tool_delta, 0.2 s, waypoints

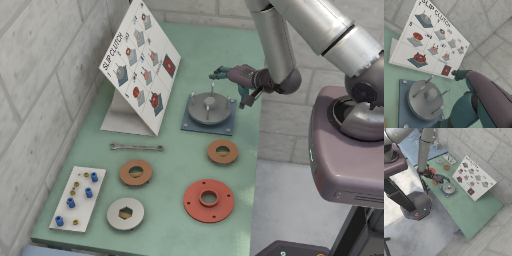R 115 864 958, -18 94 29, -68 -33 66, 96, tips 17 -4 124, 24 126 114, 4 123 122, -9 33 67, -20 33 62. Base. Camera 1875, 0 73 69, 100 0 0

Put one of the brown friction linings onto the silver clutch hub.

R585436527527508493500t500500500i500501499m500500500r500499500l500500500 B499500500
